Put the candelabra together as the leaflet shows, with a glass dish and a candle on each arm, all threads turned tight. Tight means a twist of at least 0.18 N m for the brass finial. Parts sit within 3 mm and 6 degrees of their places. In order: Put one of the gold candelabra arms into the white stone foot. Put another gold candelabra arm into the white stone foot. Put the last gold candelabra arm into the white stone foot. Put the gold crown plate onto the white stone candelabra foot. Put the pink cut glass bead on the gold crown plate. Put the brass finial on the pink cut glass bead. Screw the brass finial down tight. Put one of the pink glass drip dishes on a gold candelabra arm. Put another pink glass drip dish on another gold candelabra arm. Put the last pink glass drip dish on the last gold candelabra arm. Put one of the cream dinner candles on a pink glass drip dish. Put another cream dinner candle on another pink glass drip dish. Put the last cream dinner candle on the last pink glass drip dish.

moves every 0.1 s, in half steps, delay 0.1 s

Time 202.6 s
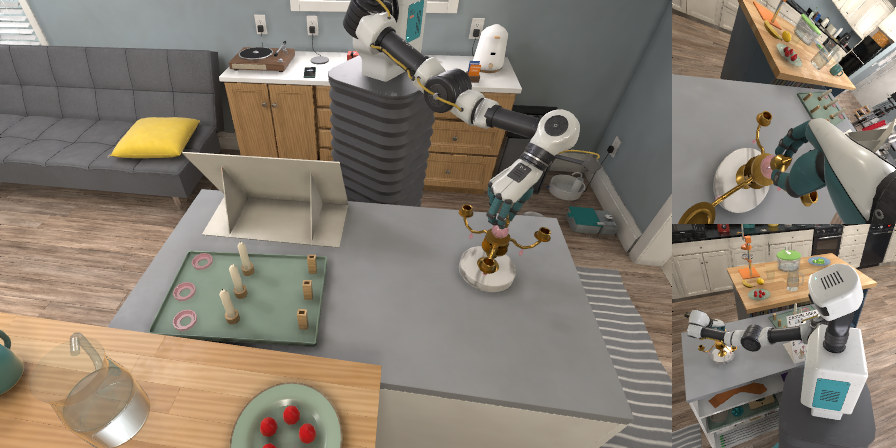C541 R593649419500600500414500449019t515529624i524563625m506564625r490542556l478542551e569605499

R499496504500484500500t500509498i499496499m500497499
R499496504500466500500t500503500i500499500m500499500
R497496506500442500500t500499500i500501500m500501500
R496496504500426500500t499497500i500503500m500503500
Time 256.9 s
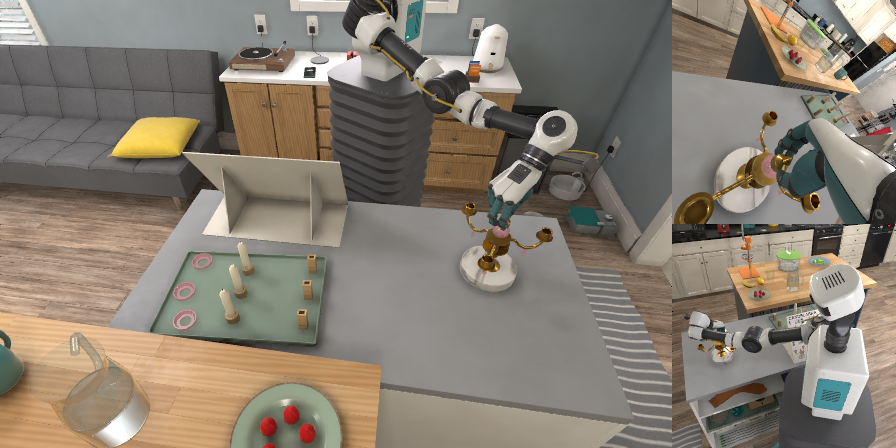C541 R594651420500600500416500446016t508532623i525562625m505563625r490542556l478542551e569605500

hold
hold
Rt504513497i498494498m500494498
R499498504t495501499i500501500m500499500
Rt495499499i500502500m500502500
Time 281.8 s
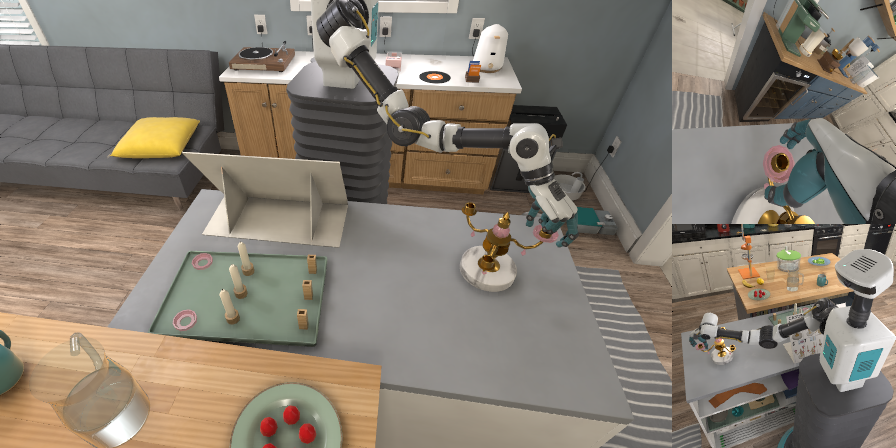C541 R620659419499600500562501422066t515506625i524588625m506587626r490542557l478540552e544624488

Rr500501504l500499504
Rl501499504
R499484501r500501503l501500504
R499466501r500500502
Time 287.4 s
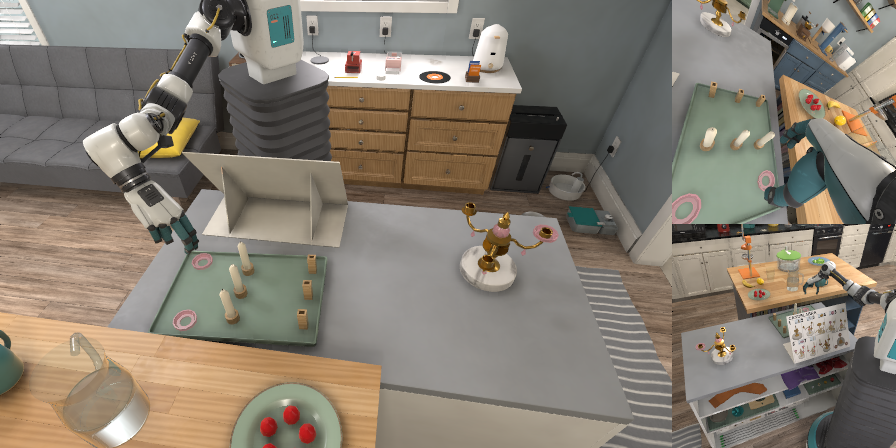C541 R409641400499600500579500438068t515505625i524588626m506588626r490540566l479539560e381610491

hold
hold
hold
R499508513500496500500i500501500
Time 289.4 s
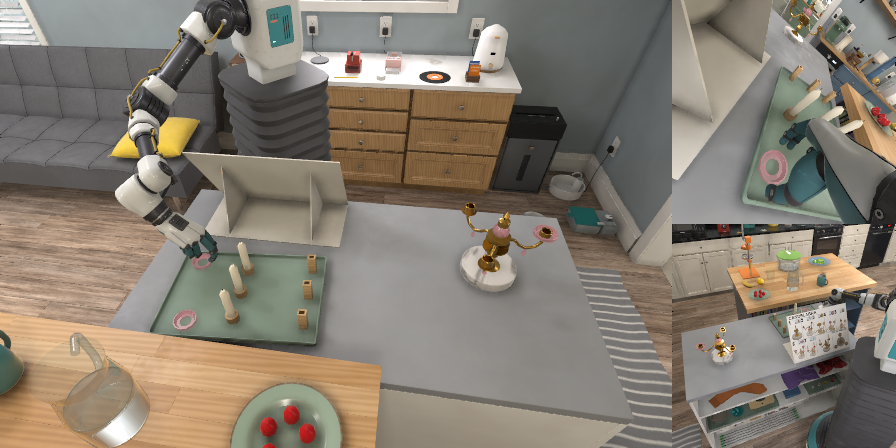C541 R401685430500600500596500471062t515509625i524585626m506586625r490540566l479539560e360618510

hold
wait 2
R501496499
hold
hold
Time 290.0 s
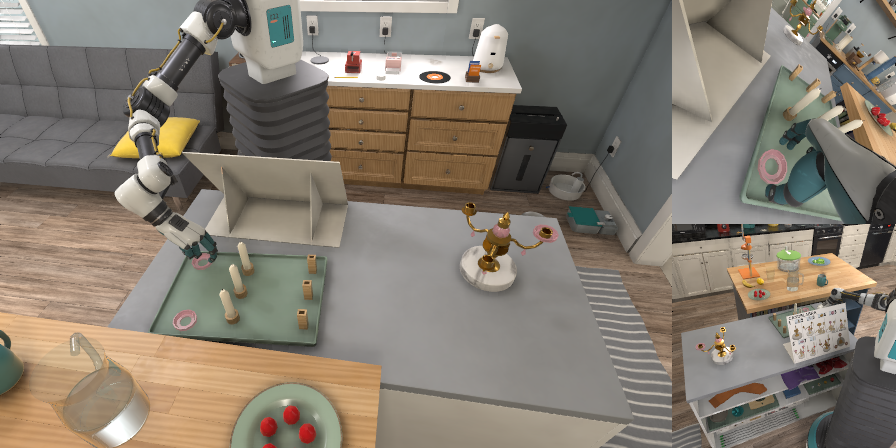C541 R400685429500600500596500471062t515509625i524585626m506586625r490540566l479539560e360618510

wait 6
R503508503
R501520504
R501524504
R500520503
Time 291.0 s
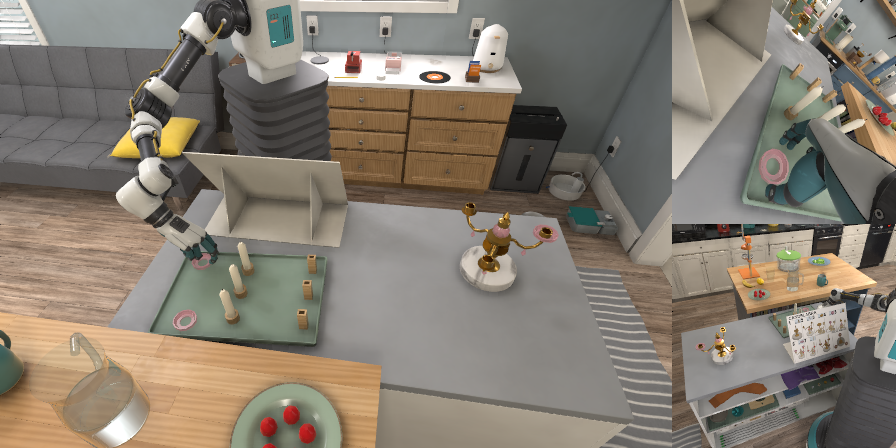C541 R401687430500600500596500471062t515509625i524585626m506586625r490540566l479539560e362619510

R501510501
hold
hold
hold
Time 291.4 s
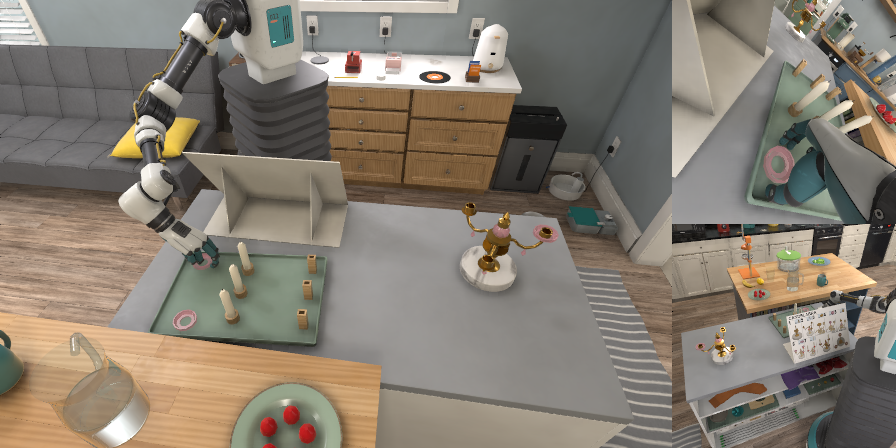C541 R401690430500600500596500471062t515509625i524585626m506586625r490540566l479539560e363621510

Rt500504500i500496500m500495500
hold
Rt500504500i500496500m500495500
Rt500504500i500495500m500495500
Rt500504500i500495500m500495500
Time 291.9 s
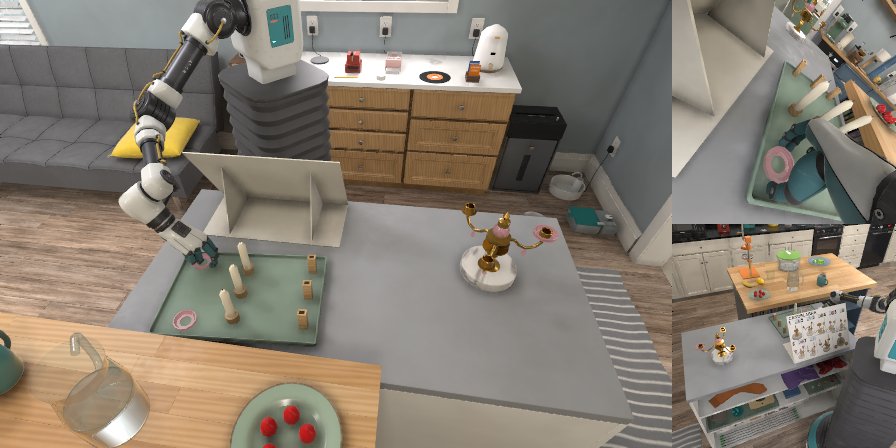C541 R401690430500600500596500471054t515512625i524582626m506581625r490540566l479539560e363621510

Rt500504500i500495500m500499500
Rt500500499i500499500
Rt500508499i500497499m500496499r500500499l500500499
Rt501516498i499493499m500492498r500500497l501500497
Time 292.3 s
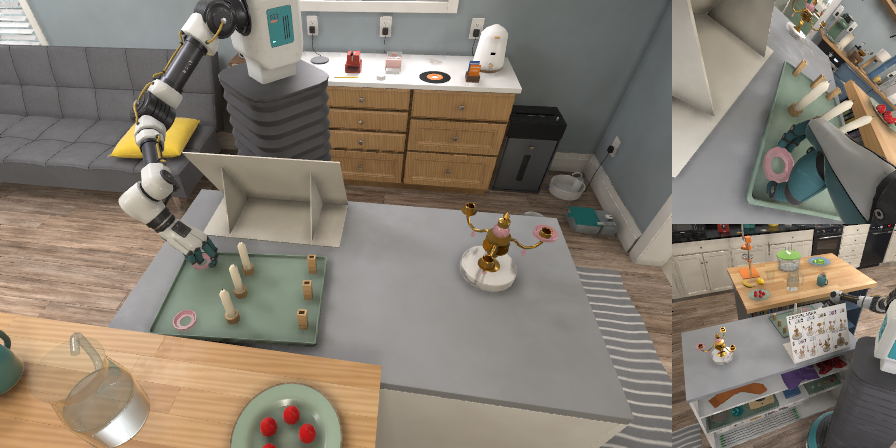C541 R401690430500600500596500471051t515512624i524578626m506579625r490540566l479539560e363621510

Rt501521497i499490499m500489498
Ri499490499r500500497
Rt501521496i499489498m500489497r500500497l501500497
Rr500500497
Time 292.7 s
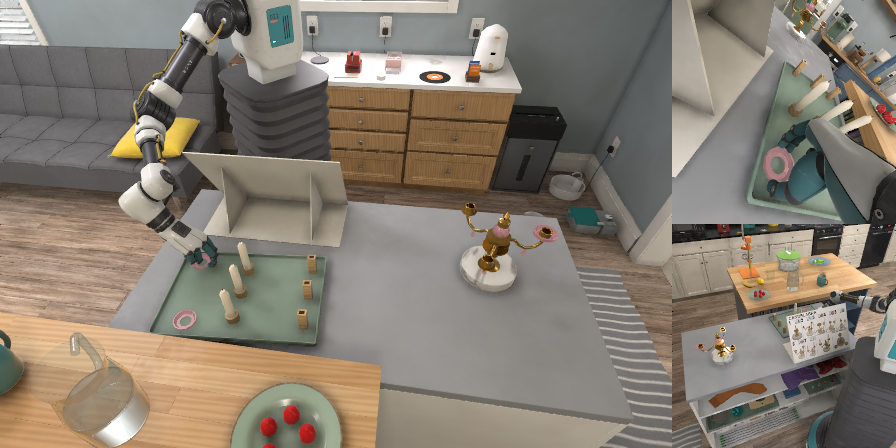C541 R400690430500600500596500471048t515514624i524577626m506578625r490540563l479539557e363621510

Rr500500497
Rm499489498r500500497l500500498
R500494503
R501478501r500501497l500500498
R501460501
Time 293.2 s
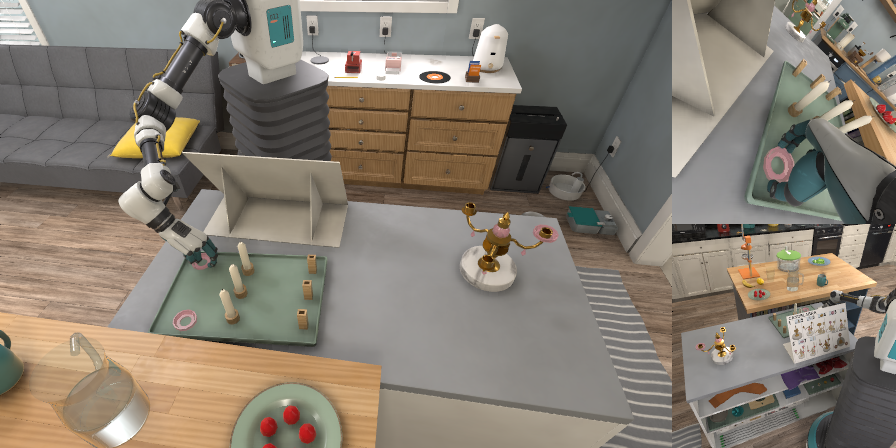C541 R400690430500600500596500471048t515514624i524577625m506578625r491540559l479539554e363621510

R499446493500506500500
R494438486500514500500r499501499l500501499
R490430476500524500500
R487424470500530500500
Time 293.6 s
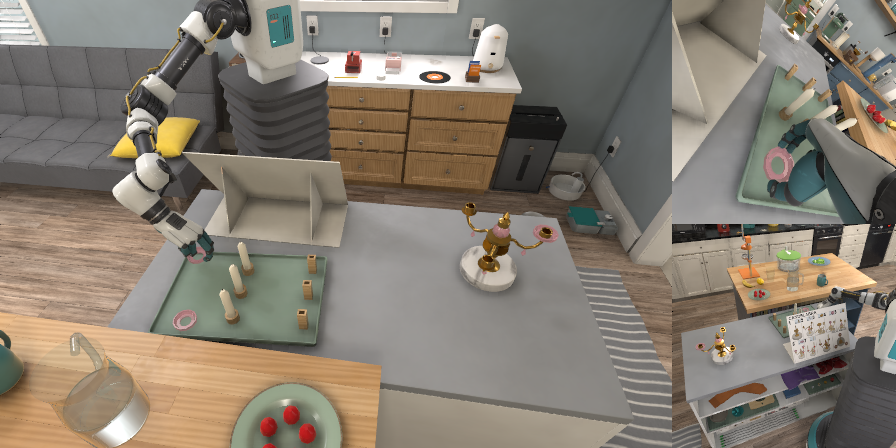C541 R400681428500600500594500467048t515514624i524577625m506577625r490541557l479539552e359615510

R486418466500532500500r500502499l500501499
R486414463500534500500
R487418465500532500500
R490426470500530500500
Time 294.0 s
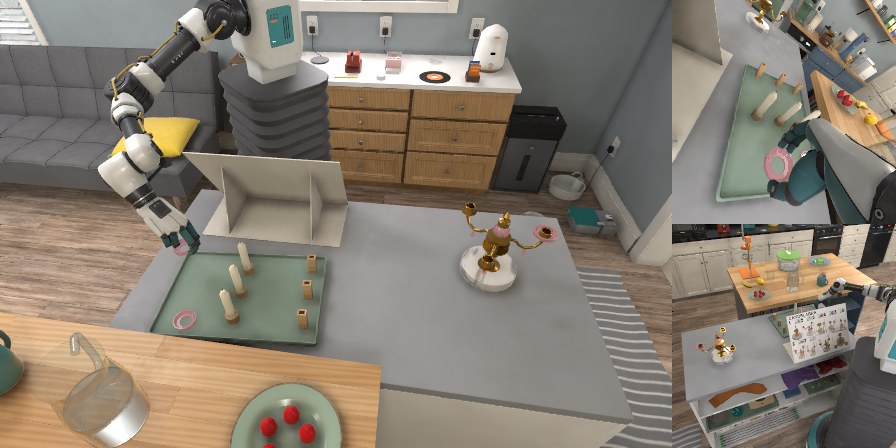C541 R397665421500600500585500447047t515514624i524577625m506577625r490542556l478541551e353605508

R491436475500526500500
R493448482500520500500
R496462487500514500500
R496474493499510501500
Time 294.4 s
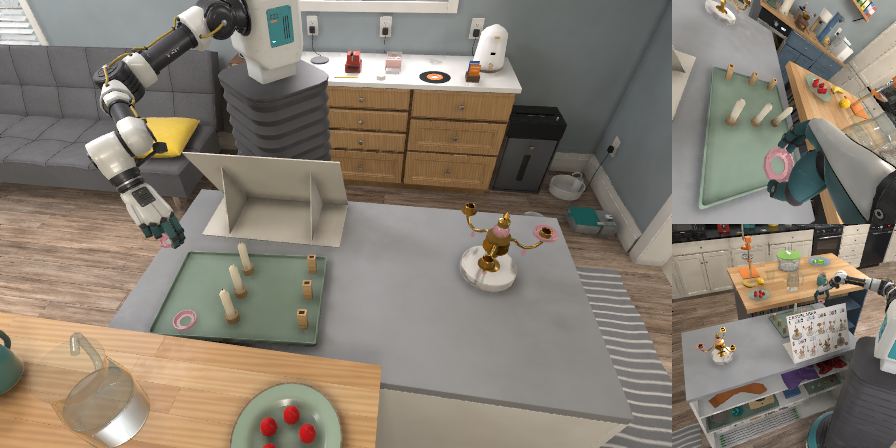C541 R395653415500600500574500433047t515514624i524577625m506577625r490543556l478541551e351597506

R499486499
hold
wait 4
R501498504
hold
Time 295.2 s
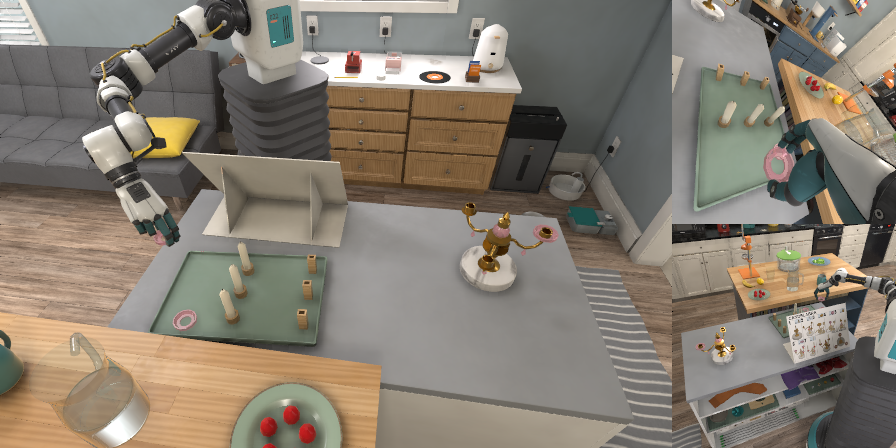C541 R394650414500600500571500430047t515514624i524577625m506577625r490543556l478541551e350595506

hold
R503496503
hold
hold
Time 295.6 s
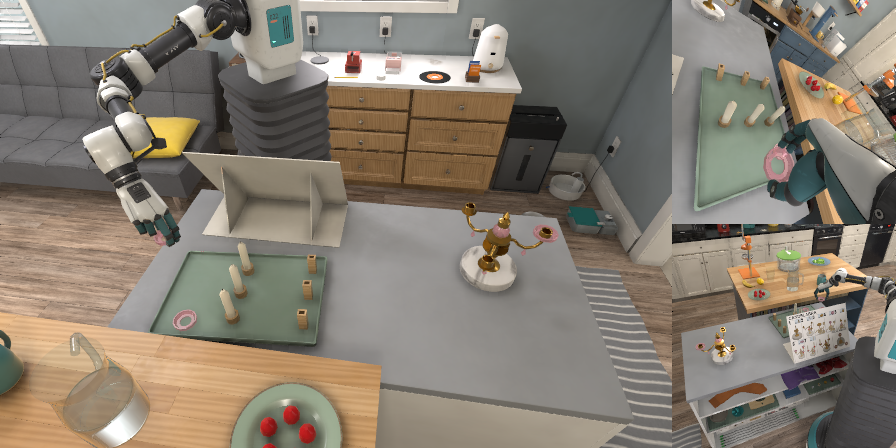C541 R394650414500600500571500430047t515514624i524577625m506577625r490543556l478541551e350595506

B502501506
B505502516
B508503528
B512505540
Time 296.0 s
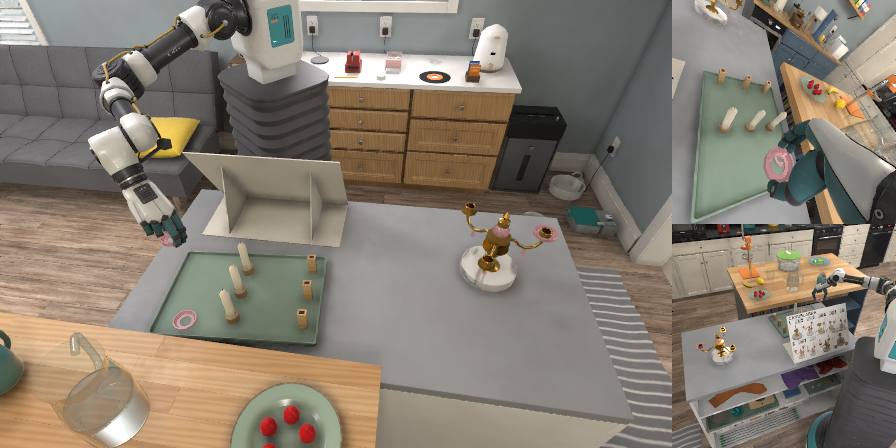C541 R401650412500600500573500432047t515514624i524577625m506577625r490543556l478541551e353595503

B516507550
B518508558
B520509566
B521509572
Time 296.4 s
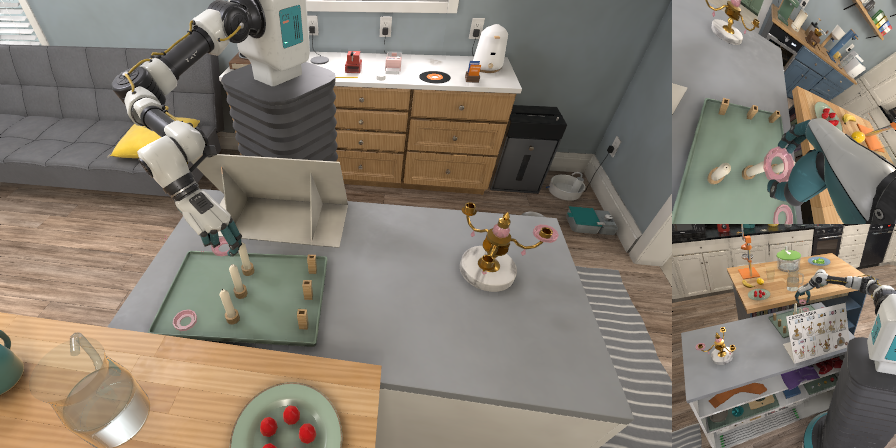C541 R436650404500600500583500444047t515514624i524577625m506577625r490543556l478541551e372596488

B522510577
B523511579
B524511579
B523511578
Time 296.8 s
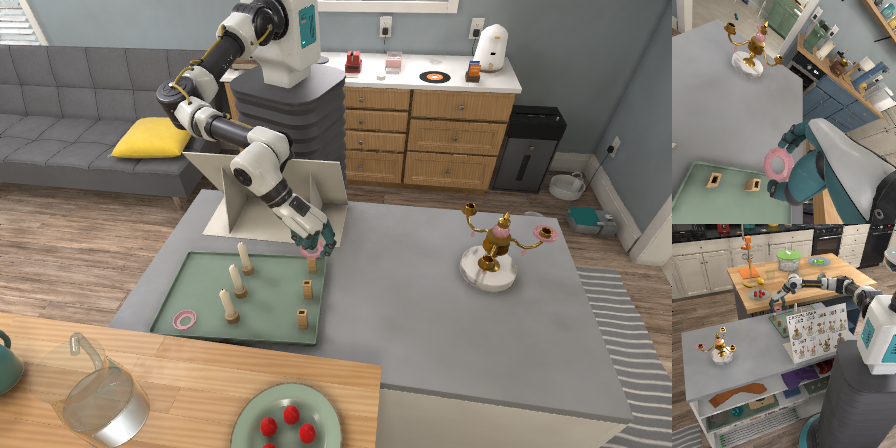C541 R488650403500600500593500464047t515514624i524577625m506577625r490543556l478541551e406595471

B522510575
B520509568
B519508561
B516507554
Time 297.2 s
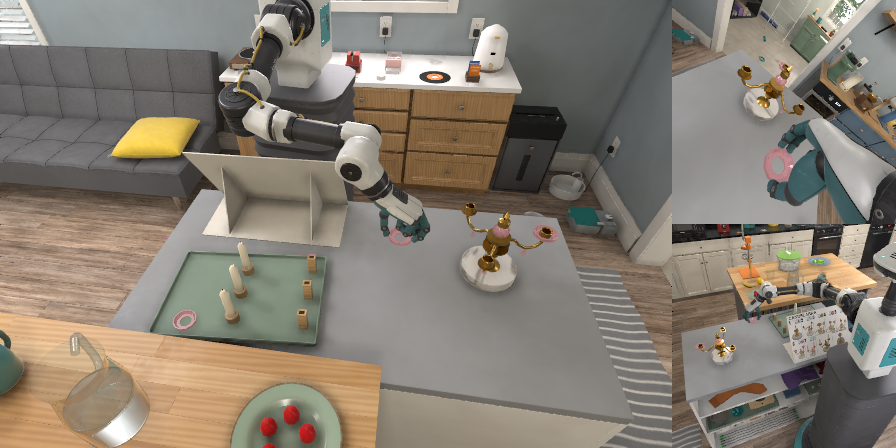C541 R537650412499600500599500485047t515514624i524577625m506577625r490543556l478541551e442595461

B513506544
B510504532
B507502521
B503501509
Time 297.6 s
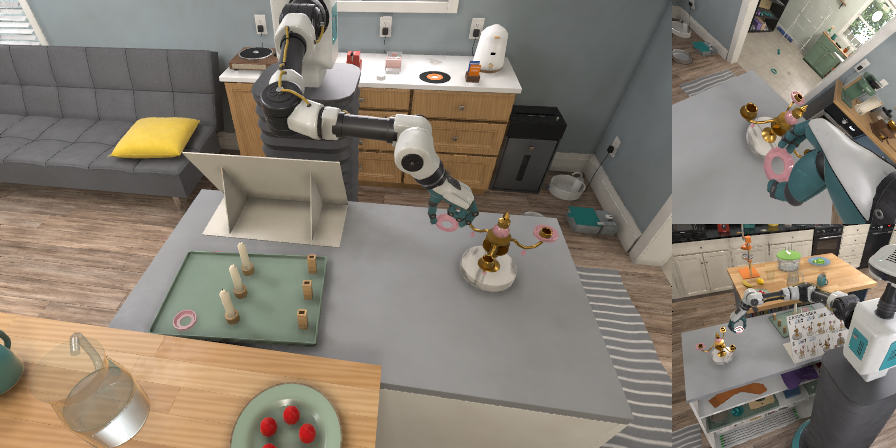C541 R562650422499600500600501497047t515514624i524577625m506577625r490543556l478541551e466595459

hold
hold
hold
hold
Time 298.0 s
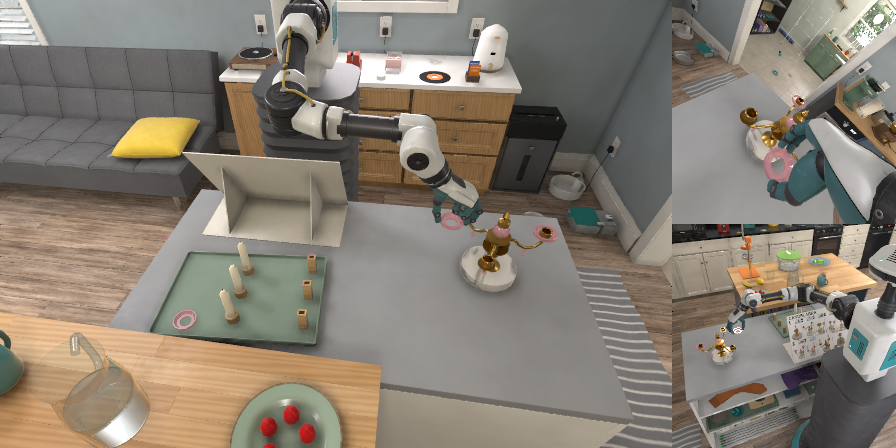C541 R563650423500600500600500498047t515514624i524577625m506577625r490543556l478541551e468595459

Rt502521497m501489497l500501500
hold
hold
hold
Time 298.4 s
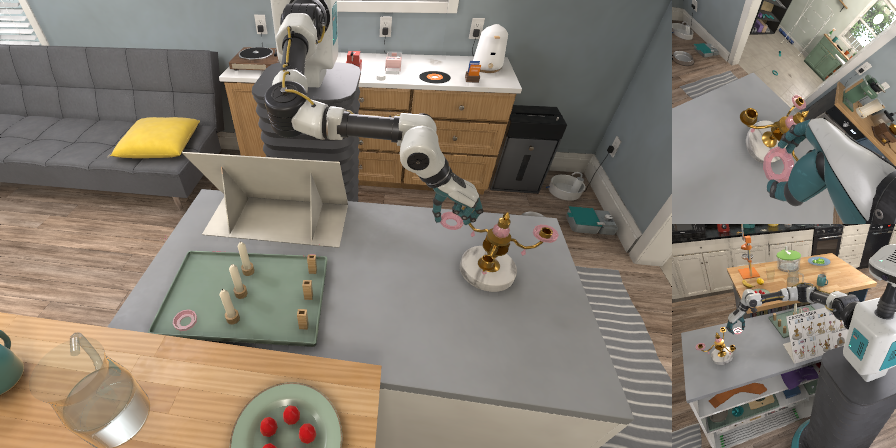C541 R564650423500600500600500498048t515514624i524576625m507577625r490543556l478542551e468595459

R501496496500506500500
R508494489500512500500
R514494480500520500500
R518492473500528500500
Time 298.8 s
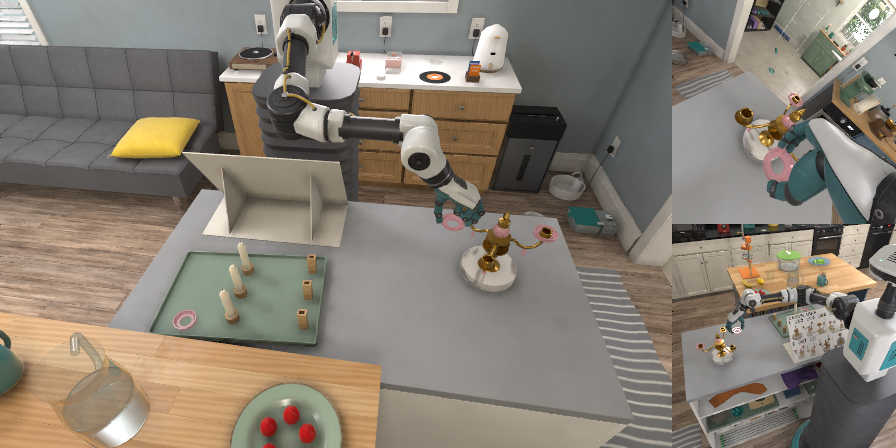C541 R564650421500600500600500494048t515514624i524576625m507577625r490543556l478542551e470598460

R522492466499534499500
R524490462499536499500
R525490460499538501500
R525490460499538501500
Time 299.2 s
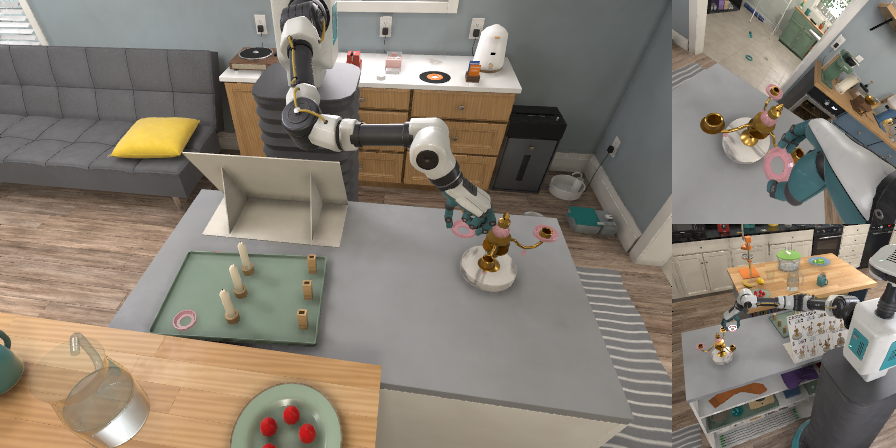C541 R569649413500600500595500470048t515514624i524576625m507577625r490543556l478542551e477607463

R527492462497538500500
R527492459497538500500
R525490460499538499500
R524490462499538499500
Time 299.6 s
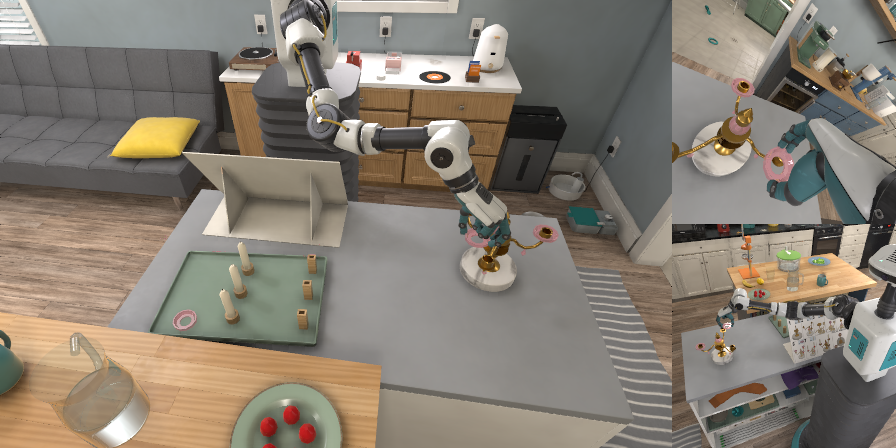C541 R575648405500600500584500446048t515514624i524576625m507577625r490543556l478542551e492613469

R520496466499534501500
R517504474499528501500
R510516484497516500500
R503522494497508500500
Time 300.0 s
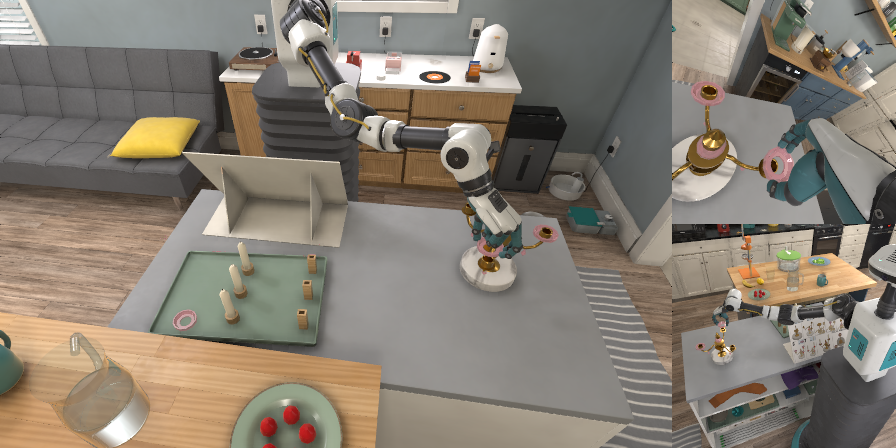C541 R580648398500600501570500429048t515514624i524576625m507577625r490543556l478542551e507611473

R497516500
hold
hold
R496496504
hold
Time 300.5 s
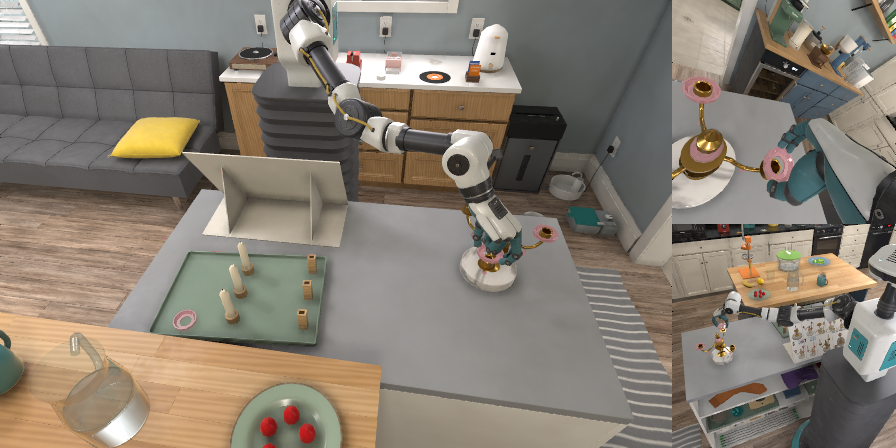C541 R580652397500600500569500427048t515514624i524576625m507577625r490543556l478542551e509612475

hold
hold
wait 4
R497500503
R497506503
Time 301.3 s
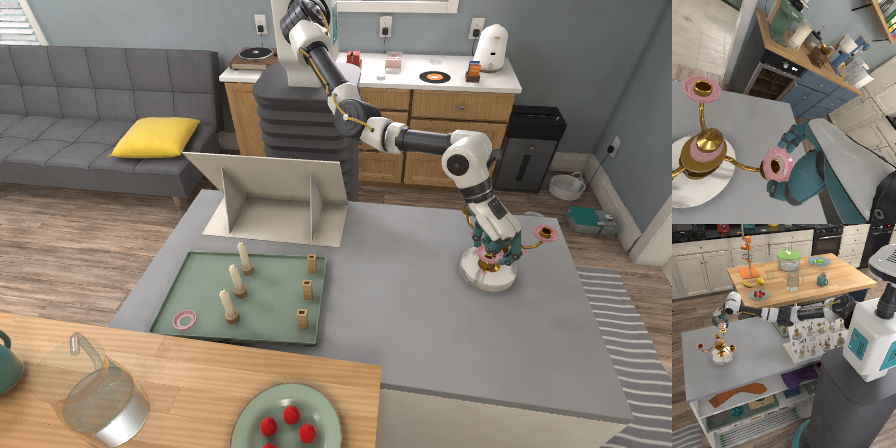C541 R580652397500600500569500427048t515514624i524576625m507577625r490543556l478542551e509612475

R497510503
R496508504
R496506504
R497502506
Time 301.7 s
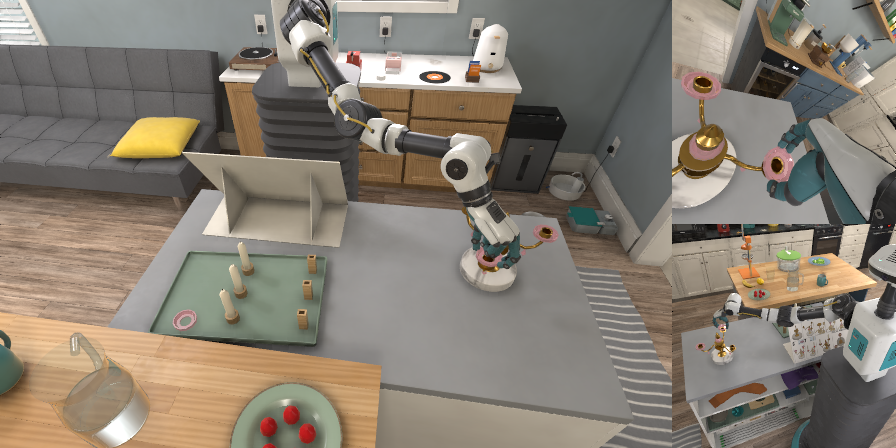C541 R580655397500600500569500427048t515514624i524576625m507577625r490543556l478542551e509612475

R499500504
hold
R497496503
hold
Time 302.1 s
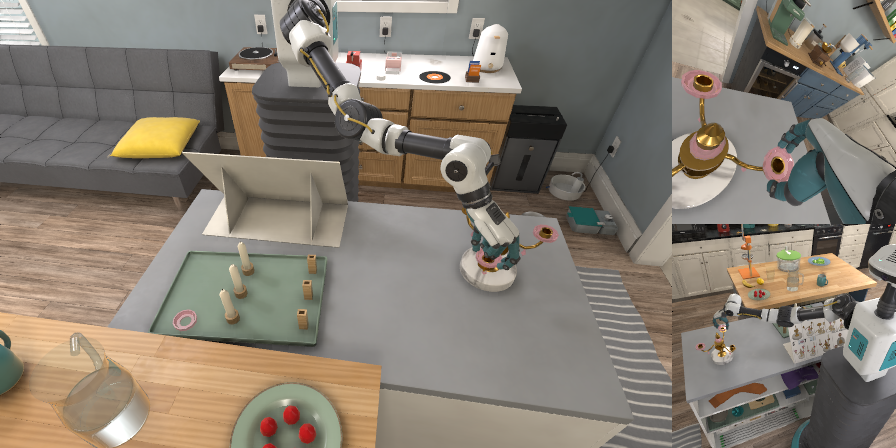C541 R580655397500600500569500427048t515514624i524576625m507577625r490543556l478542551e510612475

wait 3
R496494504
hold
R496494504
hold
hold
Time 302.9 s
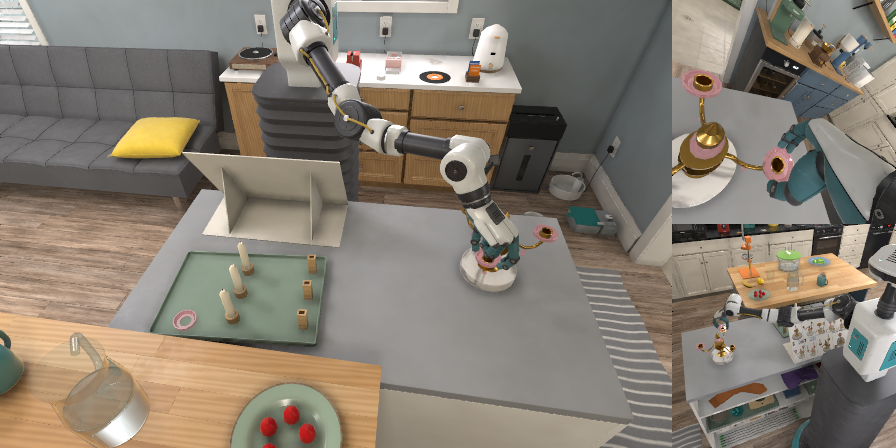C541 R579655397500600500569500427048t515514624i524576625m507577625r490543556l478542551e509613475

R496502504
R496508504t503522497i498490499m499489497
R497512506
R499510504
R497506503
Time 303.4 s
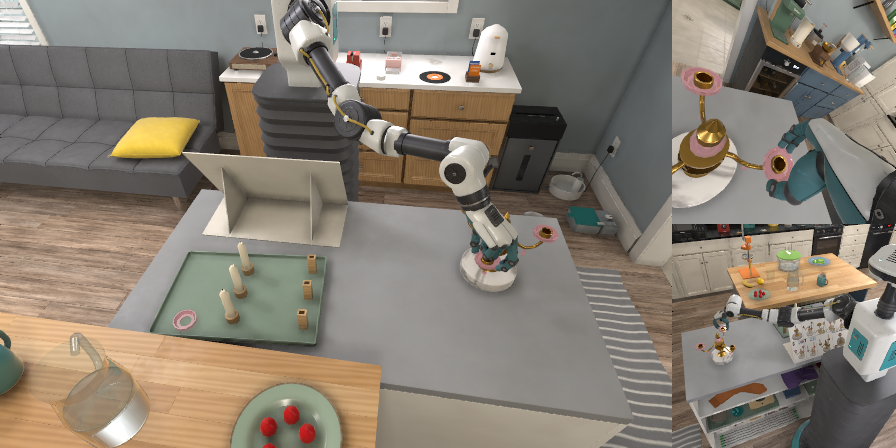C541 R579657397500600500569500427048t517514625i523577626m506577625r490543556l478542551e509613475

Rt500521496
R497496506
hold
hold
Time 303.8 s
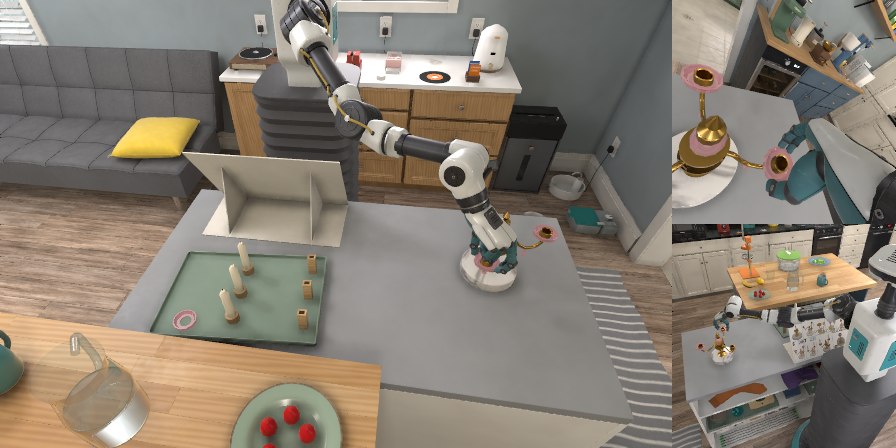C541 R579658397500600500569500427048t517514625i523577626m506577625r490543556l478542551e509613476

Rt500511499i500495500m500494499
Rt501500500i500499500m500499500
Rt500498500i500502500m500502500
Rt500496500i500504500m500504500
Rt499491500i500511500m500510500r500499502l500499501
Rt499491500m500510500r500497503l501498505
Rt499495500m500507500r500498506l500499503
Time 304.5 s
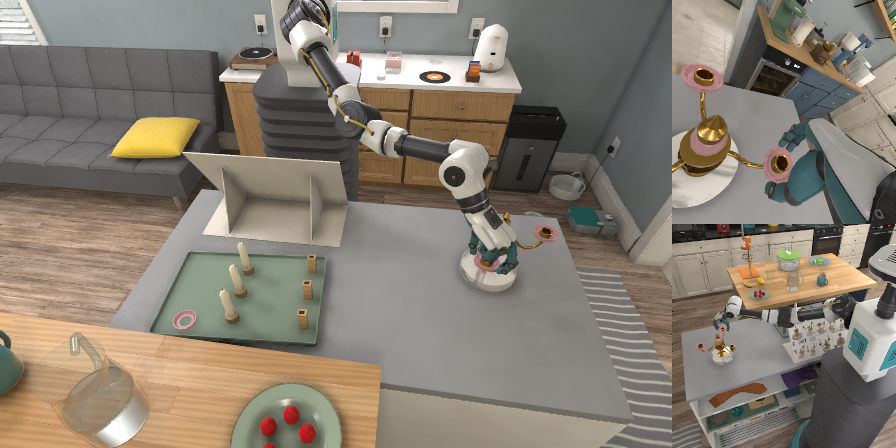C541 R579659397500600500569500427057t517510625i524582626m506582625r490543556l478542551e509613476

Rm500502500l501499506
Rt499501500i500500499r500500503l501499504
R497494503r500500502
R497484503r500500502
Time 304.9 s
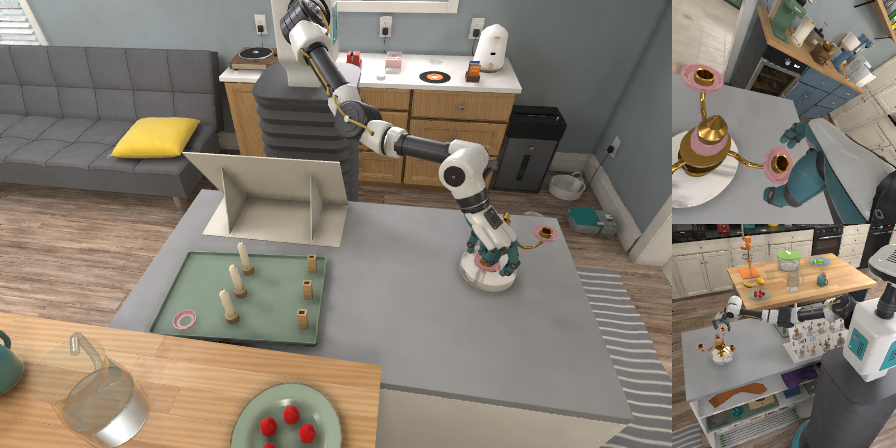C541 R579659397500600500569500427069t516504625i524589626m506589625r490540562l479540557e509613476

R497466503r500500502l500500501
R489454500500496500500r500500502l500500501
R474452492500492500500r500500502
R453460479500486500500
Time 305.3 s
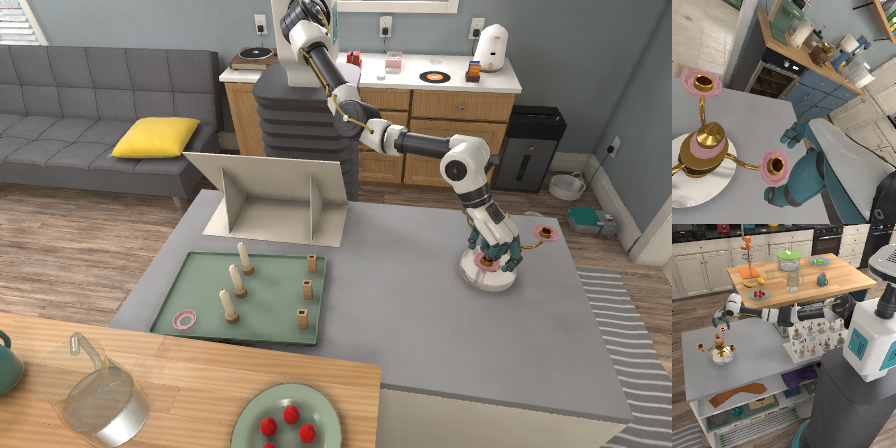C541 R579655397500600500569500428068t515505625i524588625m506589625r490540564l479539559e508612475

R436472468500482500500
R428482465500478500500
R433484468500480500500
R446486475500484500500
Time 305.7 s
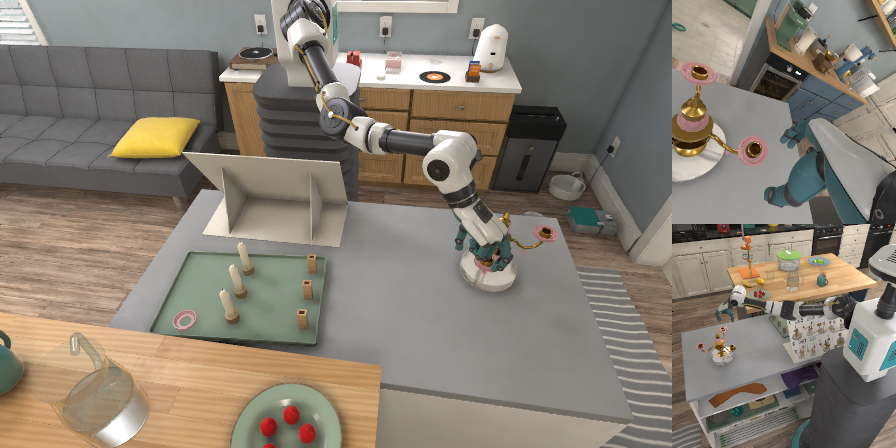C541 R568649391500600499577500437068t515505625i524588625m506589625r490540566l479539559e499608468

R462488485500488500500
R477490494
R489494500
hold
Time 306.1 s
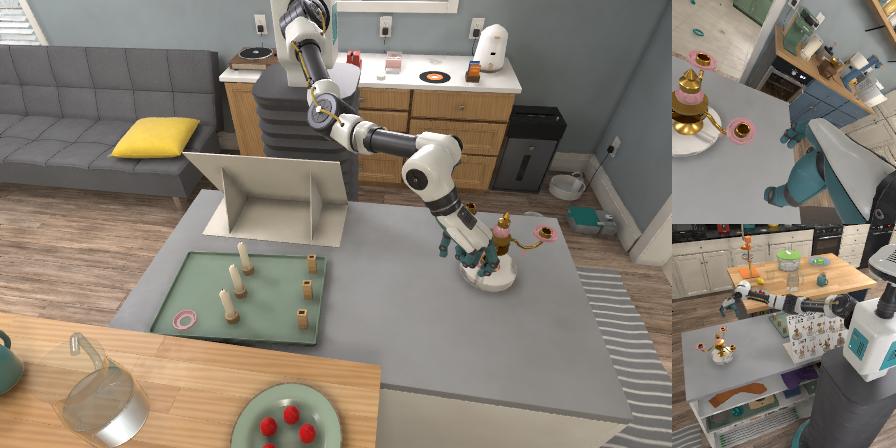C541 R560647386500600499583500444068t515505625i524588625m506589625r490540566l479539559e493605465

R499496504500500500500
hold
hold
hold
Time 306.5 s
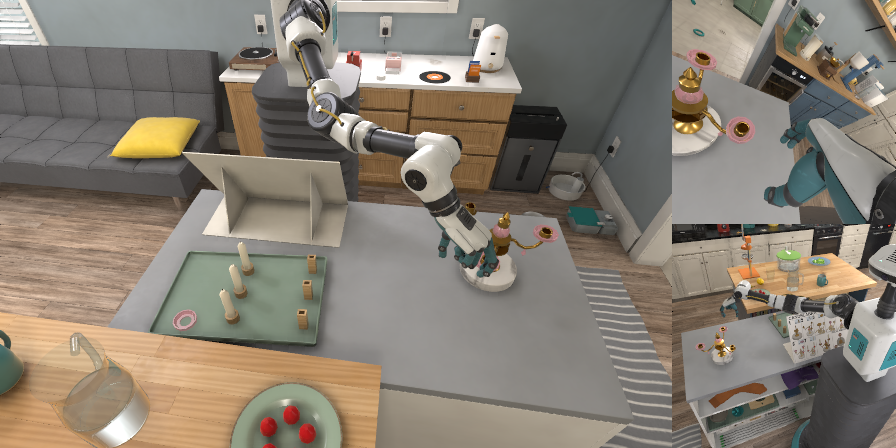C541 R560647386500600499583500444068t515505625i524588625m506589625r490540566l479539559e494604465

hold
hold
R499496507
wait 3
B498500500
B493501501
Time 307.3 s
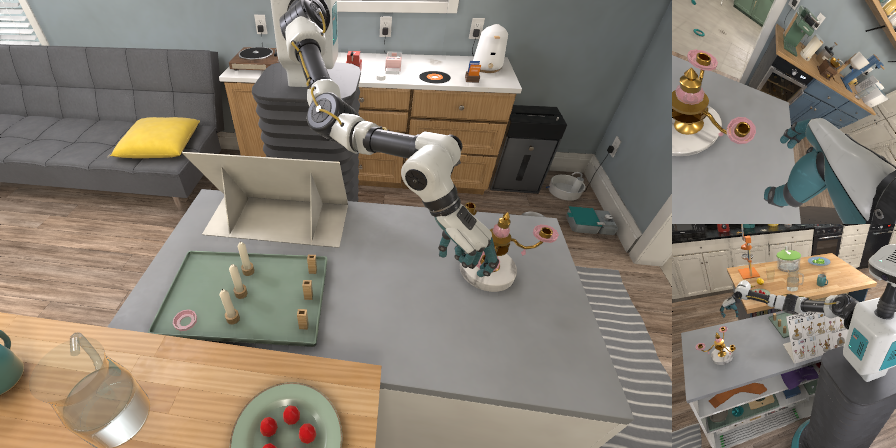C541 R560647386500600499583500444068t515505625i524588625m506589625r490540566l479539559e493605465

B486502502
B479503503
B471504504
B464506505
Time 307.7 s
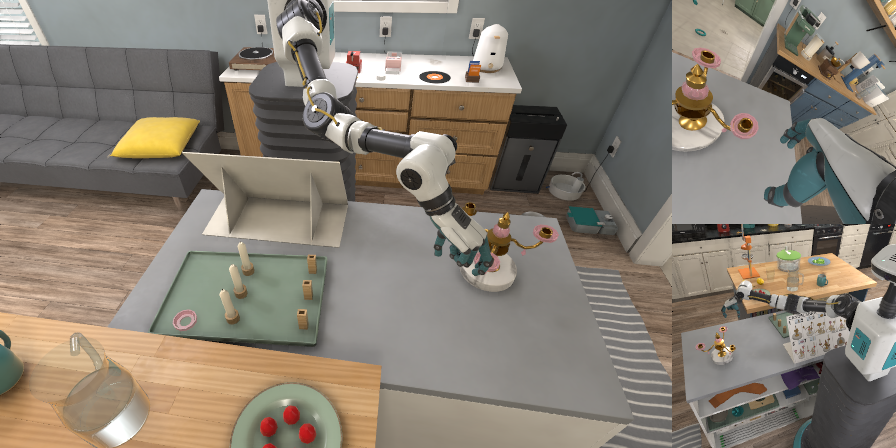C541 R557647388499600500583500445068t515505625i524588625m506589625r490540566l479539559e488605466

B457507506
B452507507
B446507508
B442508508
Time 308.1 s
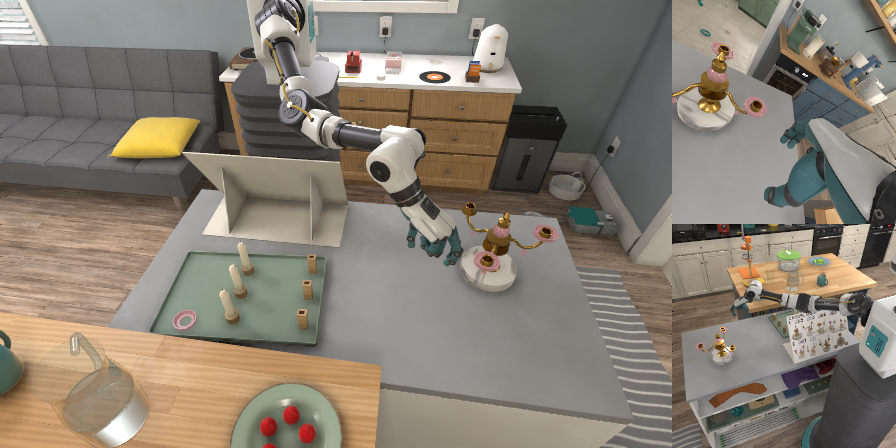C541 R543647395499600499584500446068t515505625i524588625m506589625r490540566l479539559e473605472

R496498504 B437509509
B434510509
B431510510
B430510510
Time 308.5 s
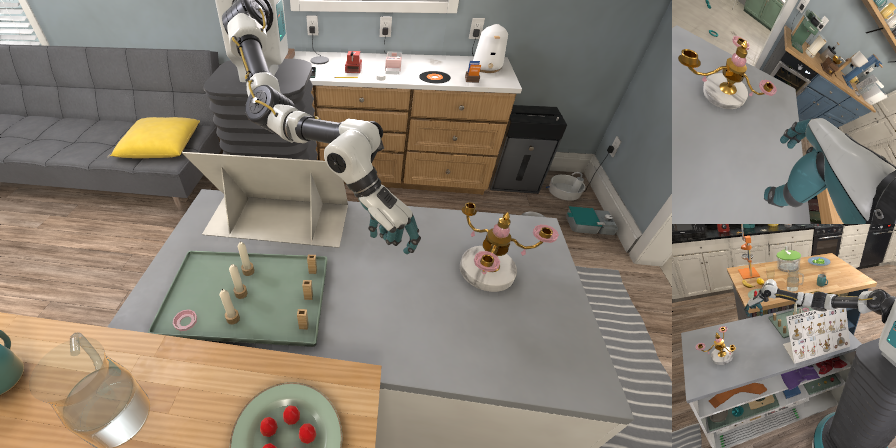C541 R522647404499600499586500448068t515505625i524588625m506589625r490540566l479539559e451605479

B429510510
B428510510
B429510510
B430510510
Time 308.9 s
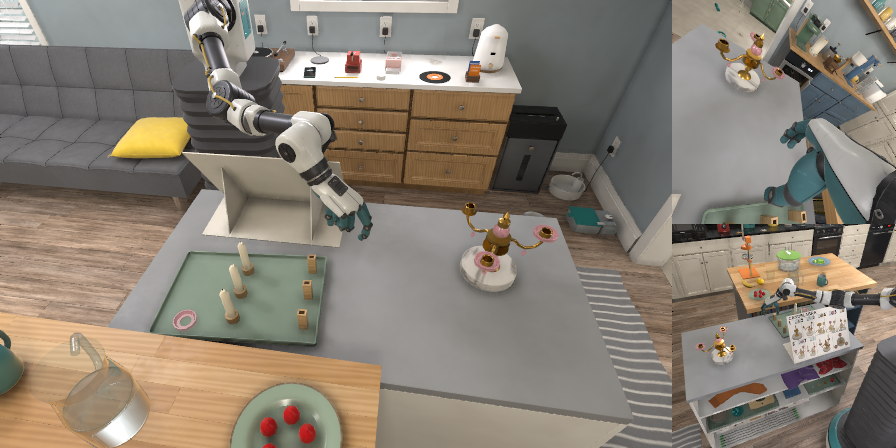C541 R497647414500600499587500451068t515505625i524588625m506589625r490540566l479539559e425605488

B432510510
B435509509
B439509509
B443508508
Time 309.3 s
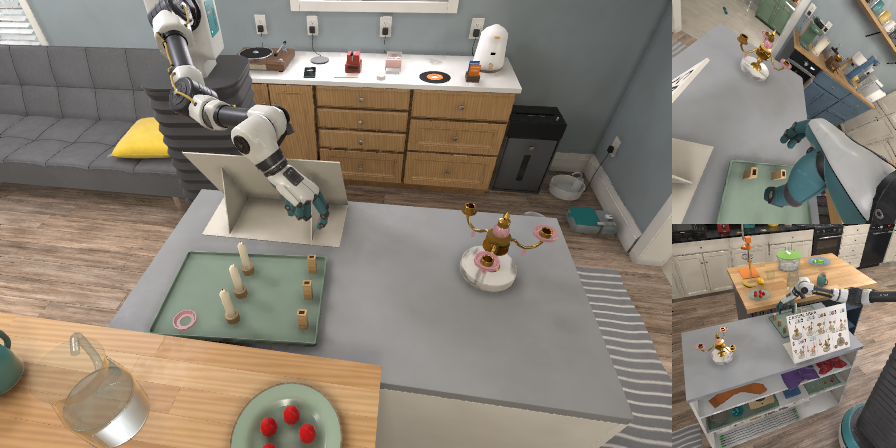C541 R474647424500600499589500453068t515505625i524588625m506589625r490540566l479539559e399605494

B448507507
B454507507
B460506506
B466505505
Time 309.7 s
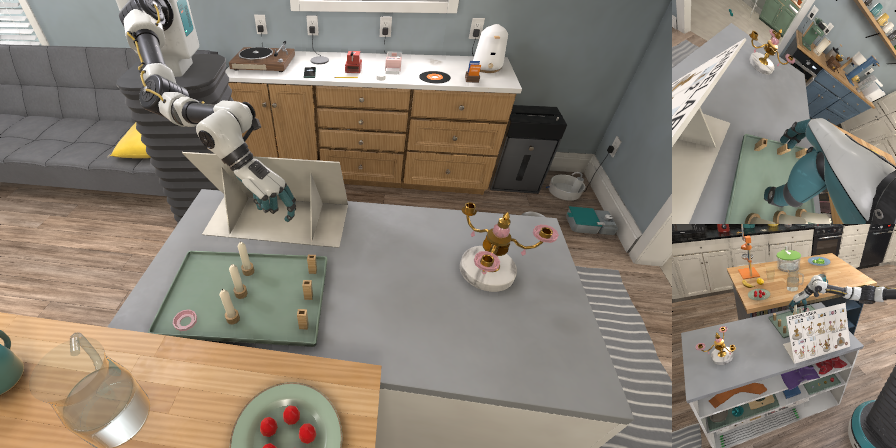C541 R455647430500600499590500455068t515505625i524588625m506589625r490540566l479539559e379605499

B474504504
B481503503
B488502501
hold
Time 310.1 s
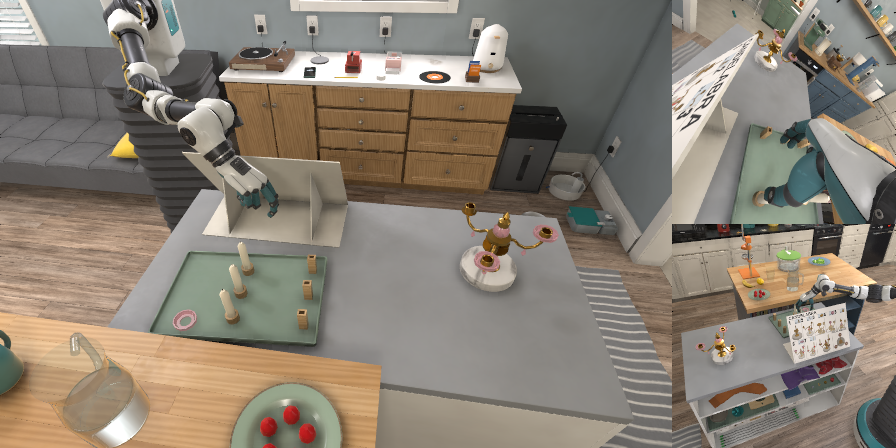C541 R445647433500600499590500457068t515505625i524588625m506589625r490540566l479539559e369605502

B498498500
B497494501
B495491502
B493487502
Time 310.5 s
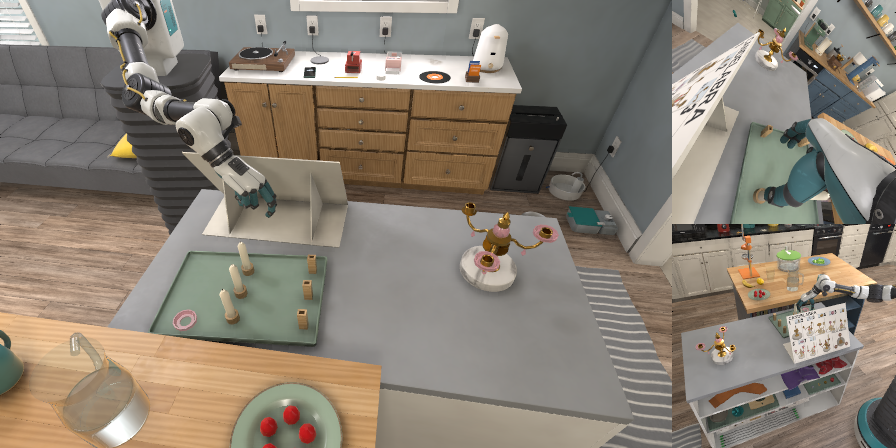C541 R445647433500600499590500457068t515505625i524588625m506589625r490540566l479539559e367605501

B490483502
B487481503
B486478503
B484475503
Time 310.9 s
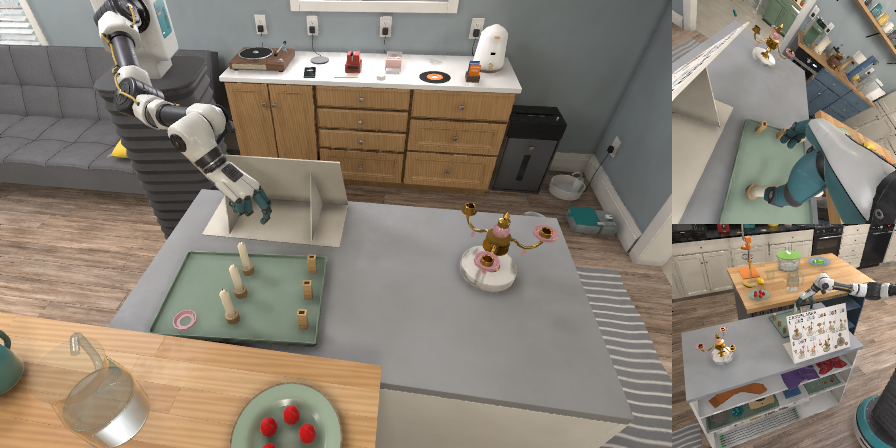C541 R442647427500600499590500457068t515505625i524588625m506589625r490540566l479539559e364604495

B483472504
B481470505
B480468504
B479466504
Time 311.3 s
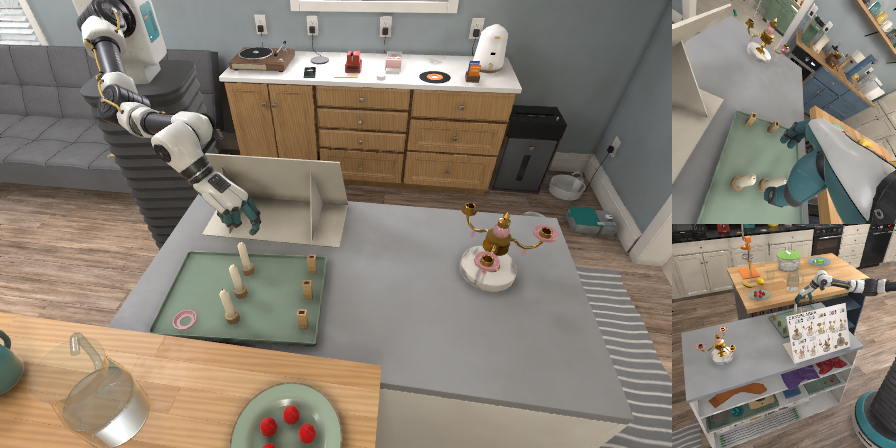C541 R437647417500600499591500458068t515505625i524588625m506589625r490540566l479539559e358605483

B479466505
B478465505
B478465505
B478464505
